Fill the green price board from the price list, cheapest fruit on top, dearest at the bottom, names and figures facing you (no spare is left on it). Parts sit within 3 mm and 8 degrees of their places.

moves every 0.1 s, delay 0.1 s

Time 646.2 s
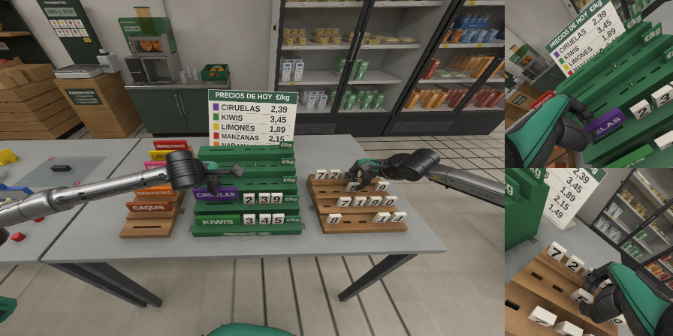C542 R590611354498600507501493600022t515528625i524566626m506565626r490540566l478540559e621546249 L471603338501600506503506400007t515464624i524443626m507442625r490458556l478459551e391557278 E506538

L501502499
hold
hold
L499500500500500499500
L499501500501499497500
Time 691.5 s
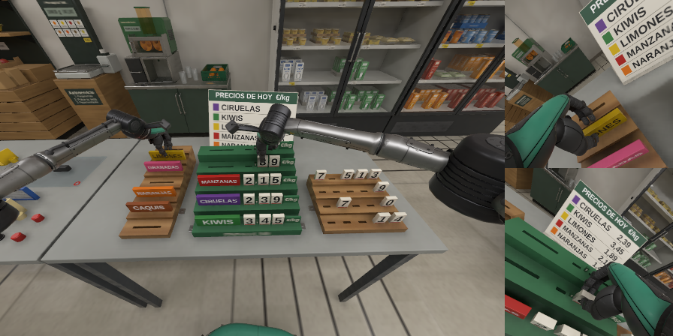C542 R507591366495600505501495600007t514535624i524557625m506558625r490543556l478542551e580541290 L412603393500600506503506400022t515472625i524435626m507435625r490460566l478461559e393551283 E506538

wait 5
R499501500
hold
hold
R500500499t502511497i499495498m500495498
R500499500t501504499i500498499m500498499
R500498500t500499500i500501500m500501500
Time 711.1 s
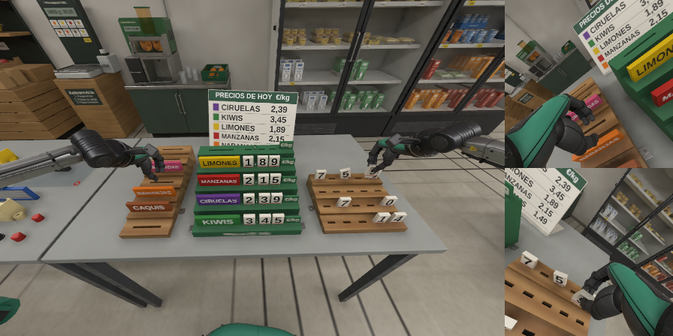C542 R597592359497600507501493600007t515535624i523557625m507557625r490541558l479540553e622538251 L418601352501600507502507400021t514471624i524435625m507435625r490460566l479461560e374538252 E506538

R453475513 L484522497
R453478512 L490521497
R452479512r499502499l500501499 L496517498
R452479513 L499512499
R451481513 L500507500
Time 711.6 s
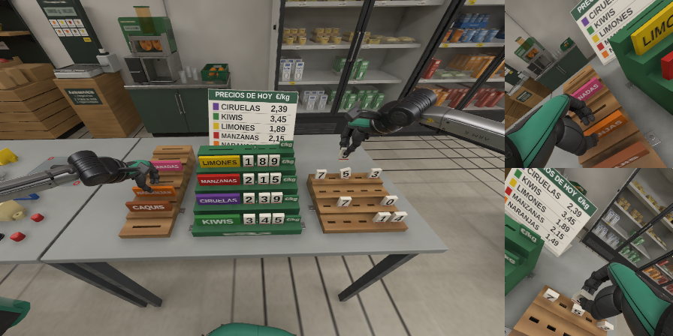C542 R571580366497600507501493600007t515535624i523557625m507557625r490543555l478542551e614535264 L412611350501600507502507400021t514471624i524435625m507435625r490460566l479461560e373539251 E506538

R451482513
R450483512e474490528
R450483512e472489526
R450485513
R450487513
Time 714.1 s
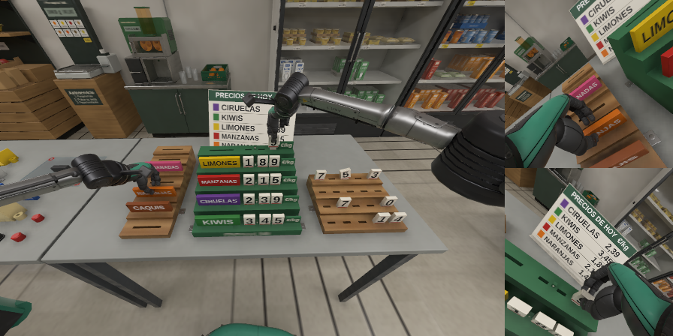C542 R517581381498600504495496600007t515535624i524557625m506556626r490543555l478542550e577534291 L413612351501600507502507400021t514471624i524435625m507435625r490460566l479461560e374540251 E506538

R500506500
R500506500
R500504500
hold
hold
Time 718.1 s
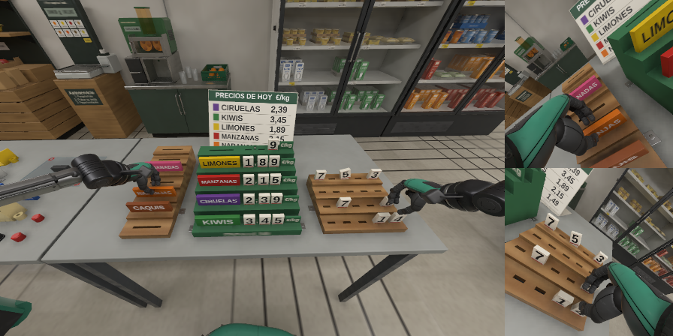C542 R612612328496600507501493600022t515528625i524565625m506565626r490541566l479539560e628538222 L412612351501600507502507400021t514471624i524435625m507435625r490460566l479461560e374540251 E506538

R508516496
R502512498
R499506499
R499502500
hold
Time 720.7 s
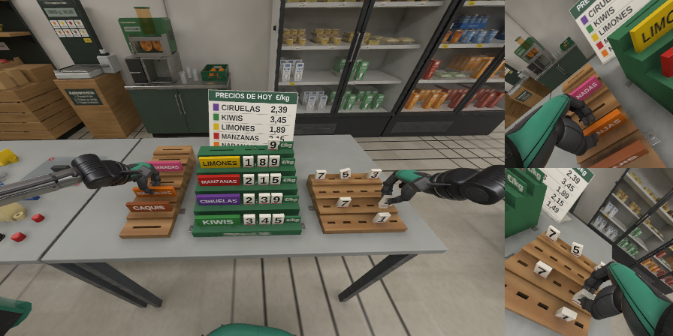C542 R599601335497600508502492600007t515536624i524558625m507558625r490541557l478541551e627538230 L412612351501600507502507400021t514471624i524435625m507435625r490460566l479461560e374540251 E506538

R457476522e495496532
R457475522
R456477522
R456478522
R455478522
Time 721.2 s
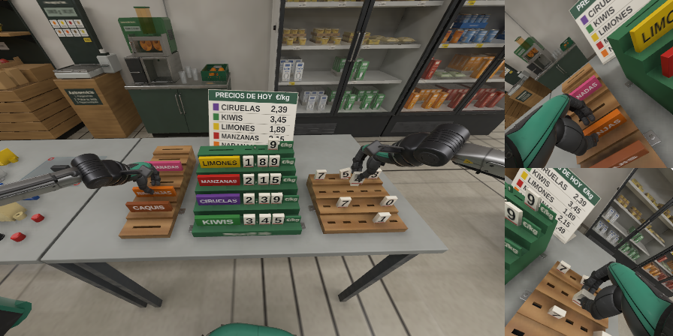C542 R575588347497600508502492600007t515536624i524558625m507558625r490542556l478542551e622537249 L413612351501600507502507400021t514471624i524435625m507435625r490460566l479461560e374539251 E506538

R455478522
R455479522e478491538
R455480522
R455480522
R455481522
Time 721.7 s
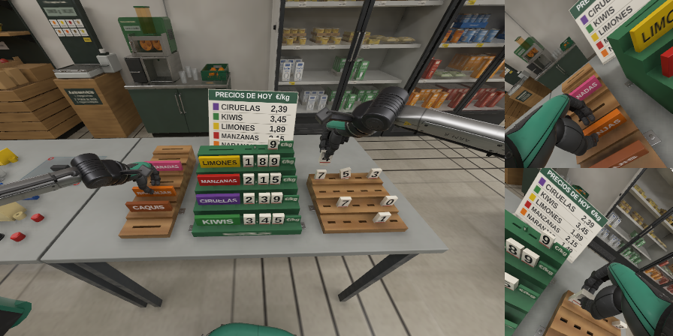C542 R551577359496600507501493600007t515536624i524558625m507558625r490542556l478542551e609532270 L413612351501600507502507400021t514471624i524435625m507435625r490460566l479461560e374539251 E506538

R455482522
R454482522
R454483522
R454485522
R454487522
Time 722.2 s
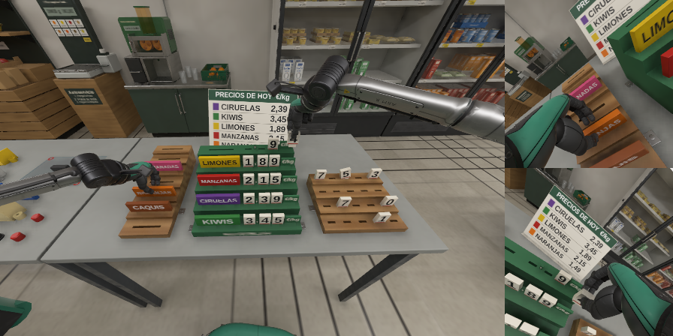C542 R526568371496600506501494600007t515536624i524558625m507558625r490542556l478542551e588528286 L412612351501600507502507400021t514471624i524435625m507435625r490460566l479461560e374539251 E506538

R457491520
R465502516
R475512512
R487521507
R496524502
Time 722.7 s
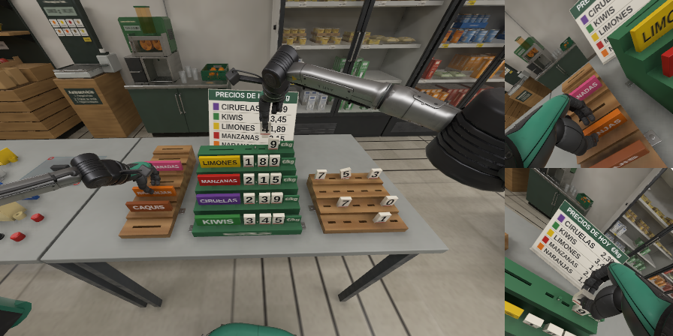C542 R507570380496600506501494600007t515536624i524558625m507558625r490542556l478542551e570529293 L413612351501600507502507400021t514471624i524435625m507435625r490460566l479461560e374539251 E506538

R501520500
R501515499
hold
R500502500
hold
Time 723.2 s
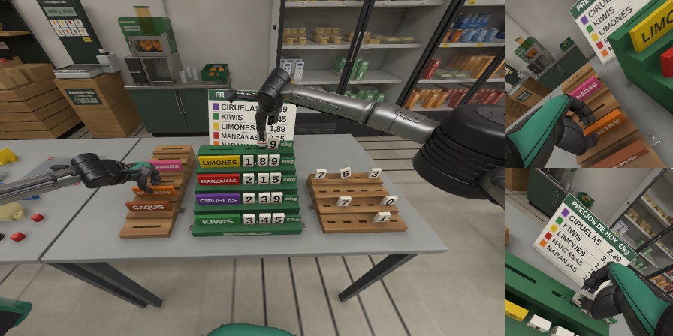C542 R506577380496600507501493600007t515536624i524558625m507558625r490542556l478542551e570532293 L413612351501600507502507400021t514471624i524435625m507435625r490460566l479461560e374539251 E506538

hold
R500502499500496501500
R500504498501493501500
R500504498501495500500
R500504499500498500500
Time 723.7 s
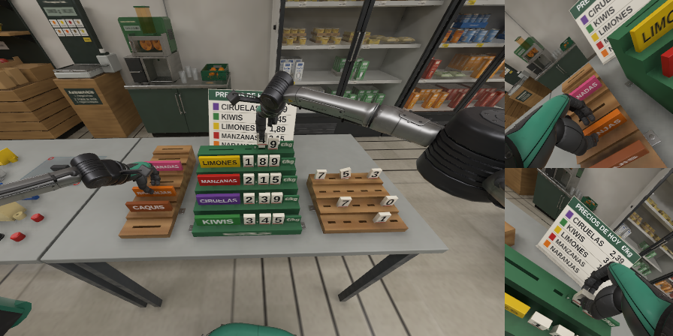C542 R506578380495600507495492600007t515536624i524558625m507558625r490542556l478542551e572533293 L412612351501600507502507400021t514471624i524435625m507435625r490460566l479461560e373539251 E506538

R500505500
R500505500
R499505500
R500506500
R500507500
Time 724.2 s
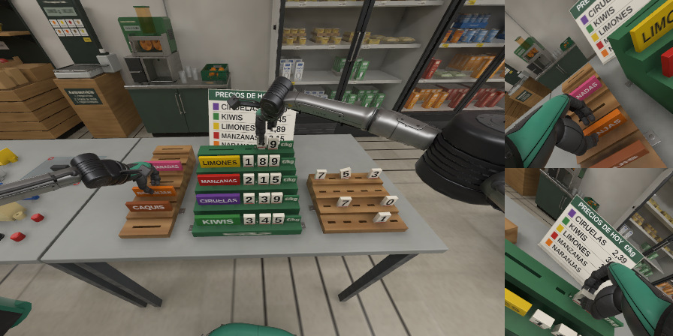C542 R506581380495600507495493600007t515536624i524558625m507558625r490542556l478542551e572534293 L412612351501600507502507400021t514471624i524435625m507435625r490460566l479461560e374539251 E506538

R500506500
R500504499
R500501499
hold
hold
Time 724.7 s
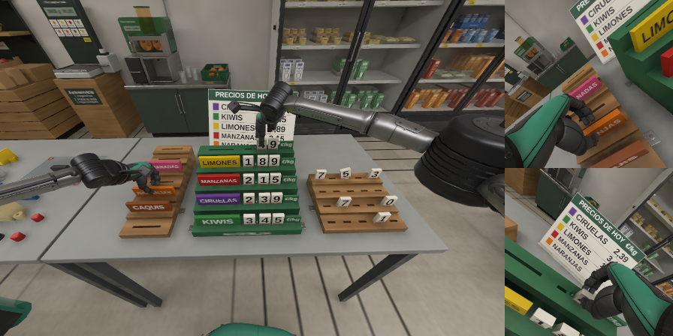C542 R506583380495600507495492600007t515536624i523558625m507558625r490542556l478542551e572535293 L412612351501600507502507400021t514471624i524435625m507435625r490460566l479461560e373539251 E506538

R499500500t501507498i500496499m499496499
R499499500t500499500i500499500m500499500
R500498500i500501500m500501500
R500496500t500499500i500502500m500502500
R500491500t500499500i500503500m500503500
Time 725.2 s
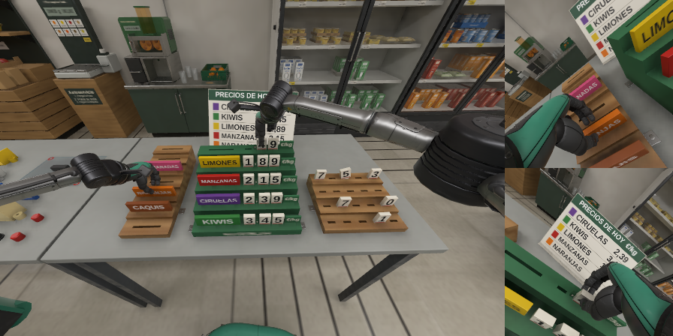C542 R506582380495600507495493600011t515534624i524560626m506559626r490542556l478542551e572535293 L413612351501600507502507400021t514471624i524435625m507435625r490460566l479461560e374539251 E506538

R502485499t500498500i500503500m500503500
R508481496t500495500i500504500m500505500r500500503l500499503
R516481493r500499504
R528489486r500497504l501498506
R538498479r500499505l500499503
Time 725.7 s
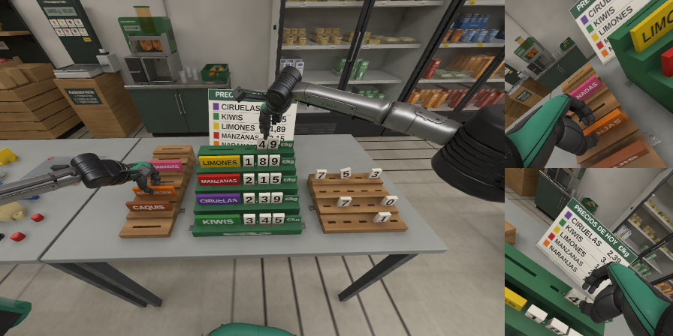C542 R513574376495600508495492600021t515529624i524565626m506565626r490541560l478540555e580531290 L413612351501600507502507400021t514471624i524435625m507435625r490460566l479461560e374539251 E506538

R544505476499501500500r500500504l500500503
R545510476r500501503l500500502
R544514476499501500500r500500502
R543516476r500500502
R543517476499501500500l501500501
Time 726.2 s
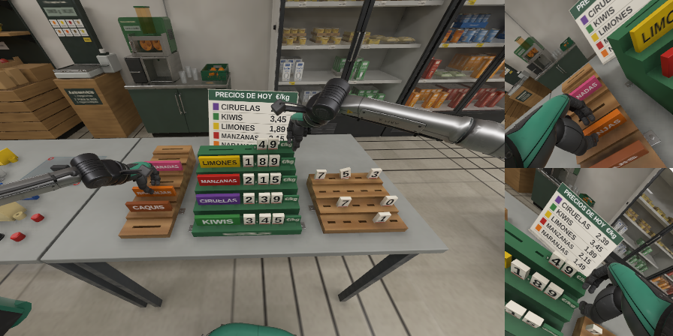C542 R537579363495600508496492600021t515529624i524565626m506565626r490541565l478540558e603534277 L413612351501600507502507400021t514471624i524435625m507435625r490460566l479461560e374539251 E506538

R543517476499502500500r500500501
R543518476
R543519476500501499500l500499501
R542519477
R541520477499501500500
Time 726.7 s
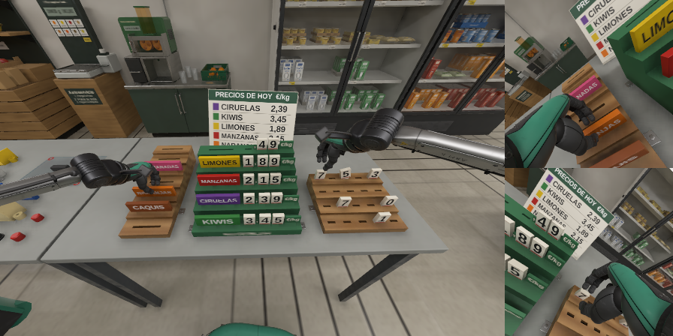C542 R560589351496600509499491600021t515529624i524565626m506565626r490540566l479539560e618537258 L412612351501600507502507400021t514471624i524435625m507435625r490460566l479461560e373539251 E506538

R541521477499501500500
R541521477
R541522477500501500500
R540522477
R539522478499501499500
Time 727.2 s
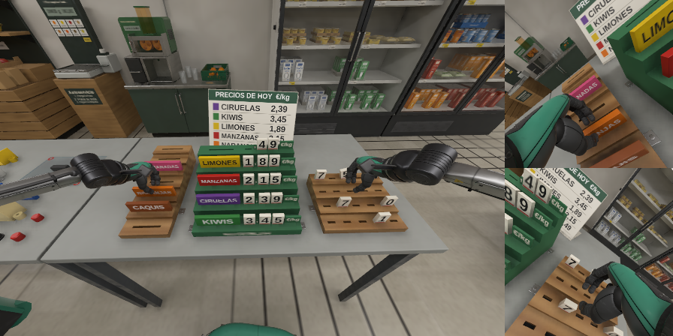C542 R582601338496600509500491600021t515529624i524565626m506565626r490540566l479539560e626539237 L412612351501600507502507400021t514471624i524435625m507435625r490460566l479461560e373539251 E506538

R537522479499501499500
R532520482
R527519485
R522517487
R518515490
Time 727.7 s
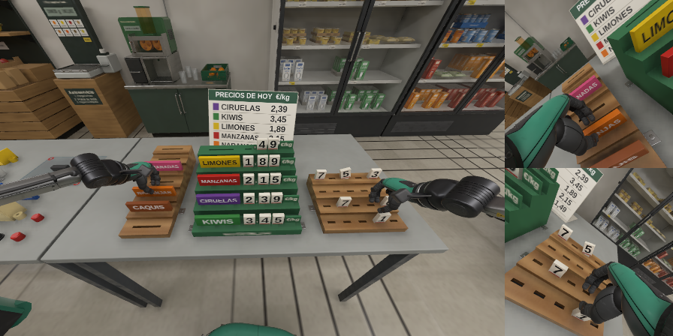C542 R599612329497600508501492600021t515529624i524565626m506565626r490540566l479539560e628538225 L412612351501600507502507400021t514471624i524435625m507435625r490460566l479461560e373539251 E506538

R512512493
R506510496
R503506498
hold
hold
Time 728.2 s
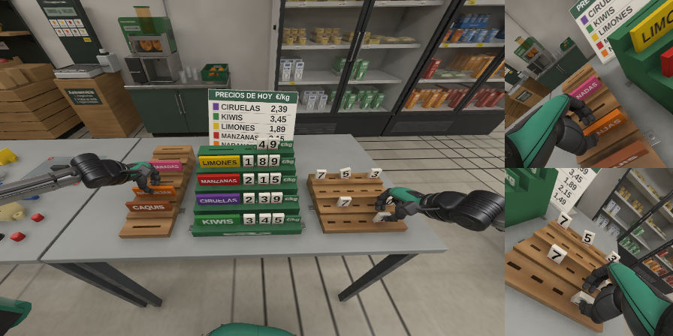C542 R602616327497600508501492600021t515529624i524565626m506565626r490540566l479539560e628539224 L412612351501600507502507400021t514471624i524435625m507435625r490460566l479461560e374539251 E506538

hold
hold
hold
R499499500
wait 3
R501502500500500501500t500505500i500494500m500494500
R501504499
R500504498t500505500i500493500m500494500
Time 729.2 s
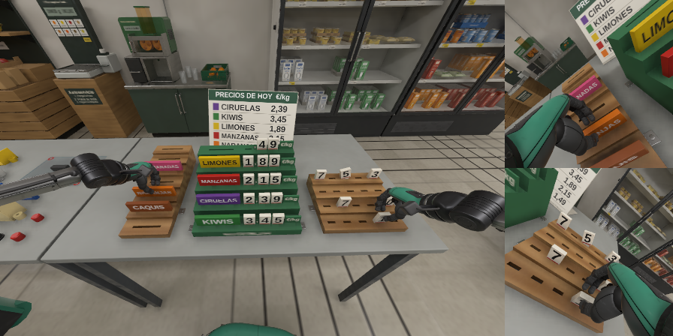C542 R602617327497600508501492600013t515532624i524560626m506561626r490540566l479539560e628539224 L412612351501600507502507400021t514471624i524435625m507435625r490460566l479461560e374539251 E506538

R500503499500499500500t500504500i500493500m500494500
Rt500502500i500493499m500494499
Rt500504499i499497499m500498499
Rt501511496i498496497m500497497r500500498l500501498
Rt502518494i498494497m499495497r500500497l501500497
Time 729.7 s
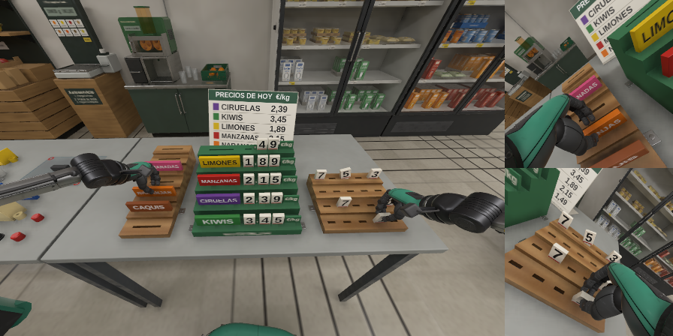C542 R602617327496600508500492600008t515534625i524556626m507557625r490541566l479539559e628539224 L413612351501600507502507400021t514471624i524435625m507435625r490460566l479461560e374539251 E506538

Rm499494497l501500497
Ri498491497m499492497r500500497l501501497
R500498500r500500497l501500498
R500495500l500500498
R497490502r500500497l500500498
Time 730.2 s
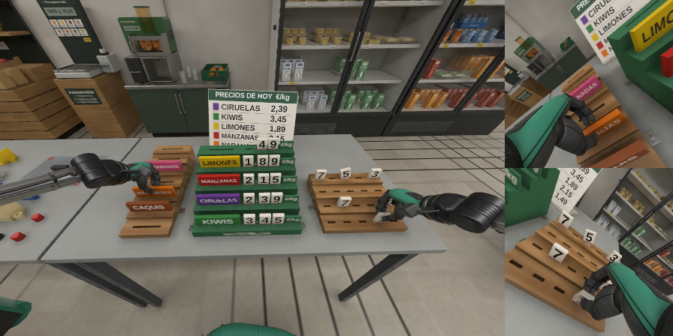C542 R602617327496600508500492600007t515535624i523557626m506557625r491540561l479540555e628539224 L413612351501600507502507400021t514471624i524435625m507435625r490460566l479461560e374539251 E506538

R492484504
R484479509t501515495m500493497r499501497l500501498
R477475513
R468472516
R463471519r500501498l500501499e497498526
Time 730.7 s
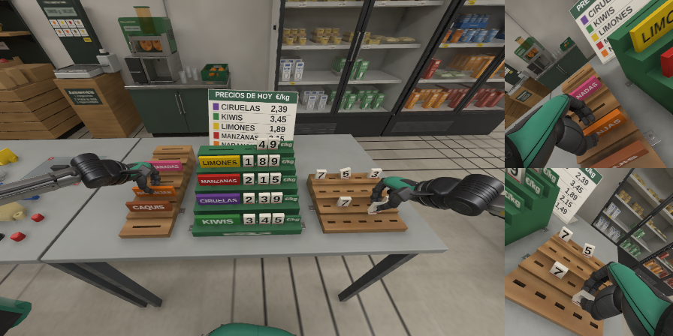C542 R592605332496600508500492600007t515535624i523557626m506557626r490541558l479541552e627539228 L412612351501600507502507400021t514471624i524435625m507435625r490460566l479461560e374539251 E506538

R460471521e495496532
R459471521
R458473521
R458473521r500501499
R458475521
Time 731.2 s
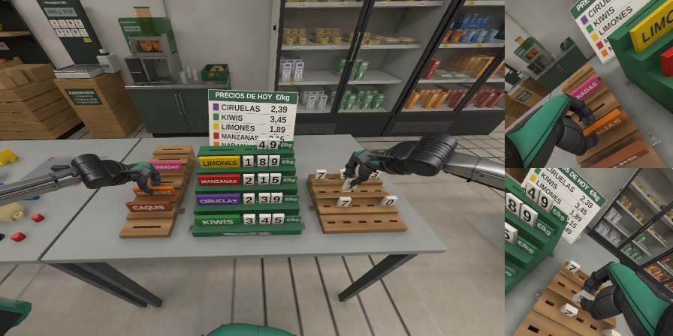C542 R570591343496600507500493600007t515535624i523557626m506557626r490542556l478542551e623537247 L413612351501600507502507400021t514471624i524435625m507435625r490460566l479461560e374539251 E506538

R457475521
R457476522e478491540
R456477522500500500500
R456478521
R456478521
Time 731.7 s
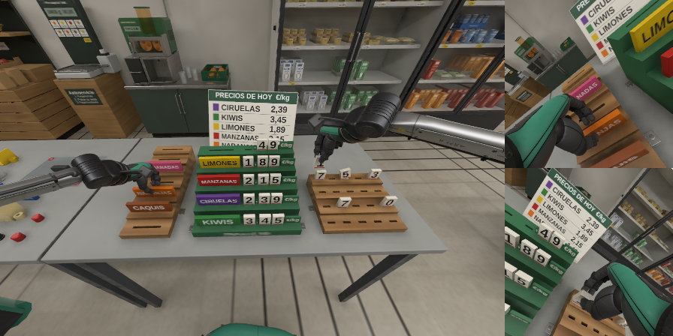C542 R544577356496600507500493600007t515535624i523557626m506557626r490543556l478542551e611533269 L413612351501600507502507400021t514471624i524435625m507435625r490460566l479461560e374539251 E506538

R456478522
R455480522
R455481522
R455482522
R454484522
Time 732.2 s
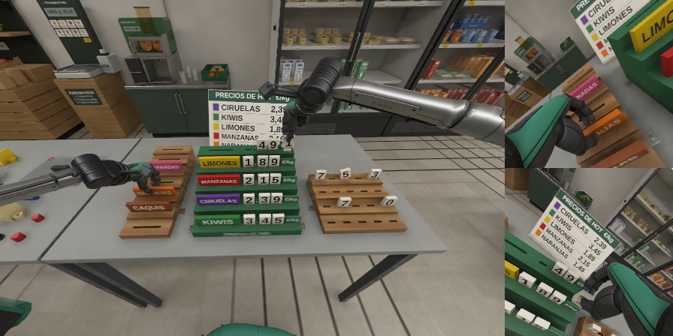C542 R522568367496600506500494600007t515535624i523557626m506557626r490543556l478542551e590529285 L413612351501600507502507400021t514471624i524435625m507435625r490460566l479461560e374539251 E506538

R454486522
R454491522
R456497521
R464507517
R474516512
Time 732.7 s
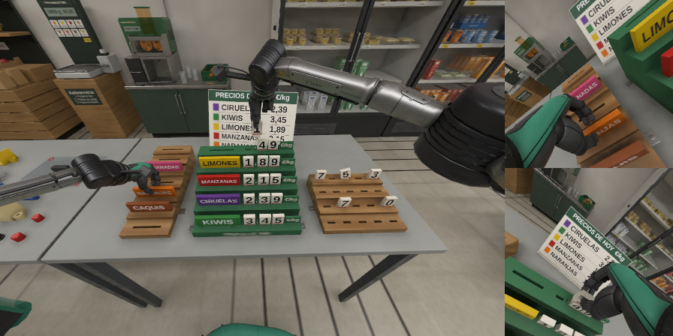C542 R498565378496600505500495600007t515535624i523557626m506557626r490543556l478542551e564527294 L413612351501600507502507400021t514471624i524435625m507435625r490460566l479461560e374539251 E506538

R486523507
R496524503501500500500
R501520500
R501515499
R500508500
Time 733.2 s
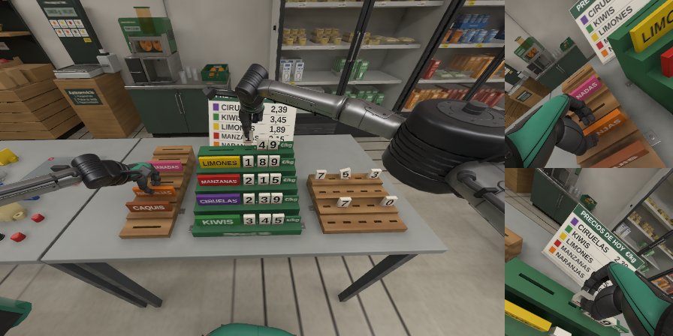C542 R494576380496600506500494600007t515535624i523557626m506557626r490543556l478542551e559532295 L413612351501600507502507400021t514471624i524435625m507435625r490460566l479461560e374539251 E506538

hold
hold
hold
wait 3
R501500499
hold
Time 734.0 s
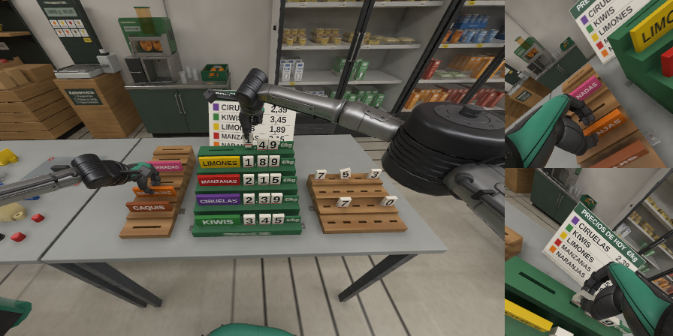C542 R494577380496600506500494600007t515535624i523557626m506557626r490543556l478542551e559532295 L413612351501600507502507400021t514471624i524435625m507435625r490460566l479461560e374539251 E506538

hold
hold
R499501500499500500500
R498503501498499500500
R499504500
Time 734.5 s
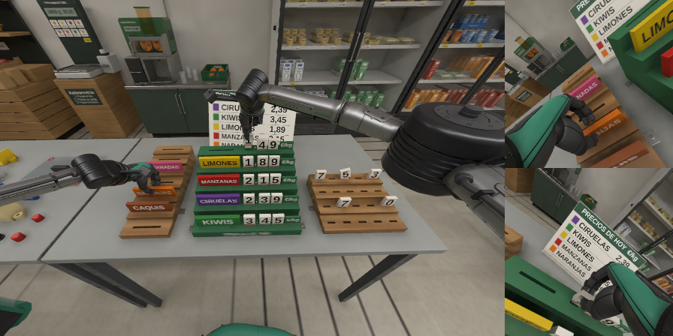C542 R494578380496600505500495600007t515535624i523557626m506557626r490543556l478542551e558532295 L413612351501600507502507400021t514471624i524435625m507435625r490460566l479461560e374539251 E506538

R500504500
R500504500
R500505500
R500506499
R500506499
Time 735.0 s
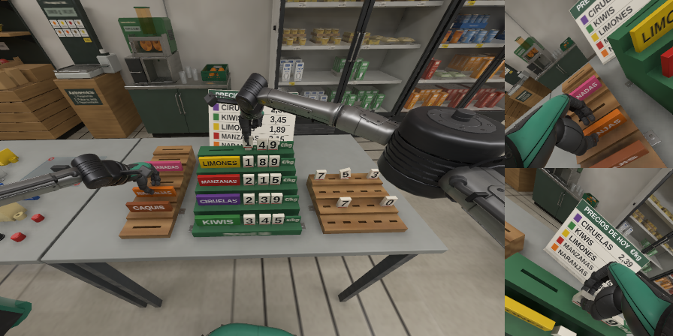C542 R493581380496600504499496600007t515535624i523557626m506557626r490543556l478542551e558534295 L413612351501600507502507400021t514471624i524435625m507435625r490460566l479461560e374539251 E506538

R500506500
R500506500
hold
hold
Rt500511496i499494498m500495497 L500502499499500501500t501497500i500502500m500503500
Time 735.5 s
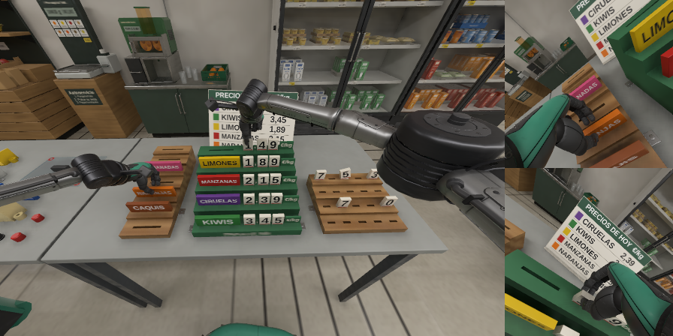C542 R493583380496600504499496600007t515535624i523557626m506557626r490543556l478542551e558535295 L413612351501600507502507400021t514471624i524435625m507435625r490460566l479461560e374539251 E506538

R500499500t500504499i500498499m500498499 L499504499t501495500i500504500m500505500
R500497500t500499500i500501500m500501500 Lt500495500m500505500
R500495500t500499500i500501500m500501500 L500502500t500495500i500504500m500505500
R500491500t500499500i500502500m500502500 Lt500496500i500504500m500505500
R501486499t500498500i500502500m500502500 Lt500501500i500504500m500503500
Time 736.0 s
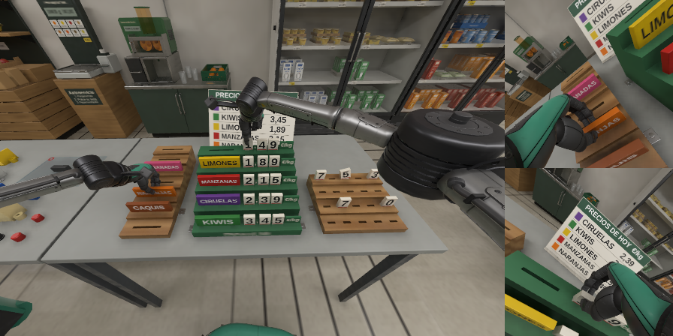C542 R493581380496600504499496600011t515533624i524559626m506559626r490543556l478542551e558534295 L412614350500600506502506400010t515466625i524440625m507441626r490460566l479461560e374540252 E506538

R506481498t500495500i500507500m500506500r500499502l500499501 Li500504500m500500499
R514478496t500490500i500511500m500511500r500497503l500498504 Lt500495499i500501500m499503499
R526479491t500486500i500515500m500515500r500499505l500499503 Lt501487496i499502499m499505498r500500498l500500498
R537482487t500483500i500517500m500516500r500499504l501499505 Lt502481494i499505498m499509497r500500497l501500497
R543487484i500513500m500512500 L500498499t502482494i499507497m500510496r500500497
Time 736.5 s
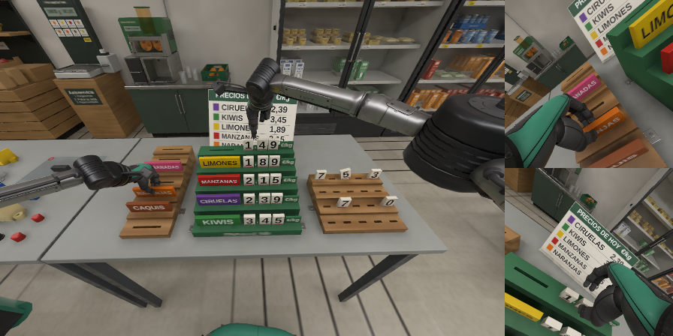C542 R504570376496600505499495600043t515517625i524576626m506576626r490540561l478540555e571529293 L412614350500600506502506400008t515464624i523442625m506442626r490460564l479461558e374540252 E506538

R545490483499501500500r500501504l501499504 L500495499m500510495r500500497l501499497
R545493483r500500504l500500502 L500489500r500500497
R545494482r500500502l500500502 L501482501r500500497l500500498
R546495482r500500502 L502474501r500500497l500500498
R547496482 L504467502
